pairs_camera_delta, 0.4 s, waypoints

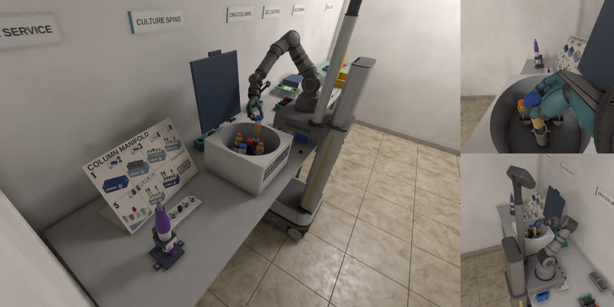R 136 -173 1063, 44 89 -9, -79 35 -50, 27, tips 12 17 104, 18 57 106, 3 57 105. Base. Camera 1517, 5 -80 -60

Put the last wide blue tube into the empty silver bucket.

position x=-1 y=+4 z=+4 rotation rx=+0.1 ry=-0.2 rz=+0.4 grip=-15 thumb thumb_x=+2 thumb_y=+15 thumb_z=-3 index index_x=-1 index_y=-12 index_z=-3 middle middle_x=+0 middle_y=-4 middle_z=-1 | base forward=+0 left=+0 turn_left=+0.0
